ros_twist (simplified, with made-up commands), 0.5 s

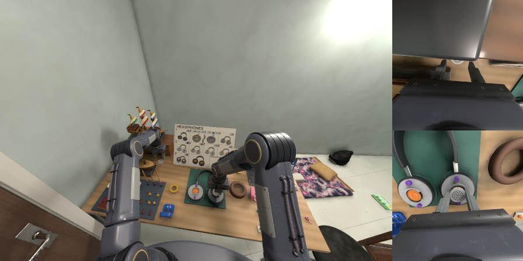R 433 -59 62, -1 0 -100, -1 -100 0, 39. L 641 352 53, 0 0 -100, -1 -100 0, 54. Base. Camera 59 12 808, 77 9 -63, 12 -99 0

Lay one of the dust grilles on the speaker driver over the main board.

right_twist: {linear: {x: 0.002, y: -0.002, z: -0.018}, angular: {x: 0.00, y: -0.02, z: 0.00}}
right_gripper: {position: 0.036}
left_twist: {linear: {x: -0.002, y: 0.000, z: -0.076}, angular: {x: 0.02, y: -0.01, z: 0.00}}
left_gripper: {position: 0.054}
cmd_vel: {linear: {x: 0.000, y: 0.000}, angular: {z: 0.000}}
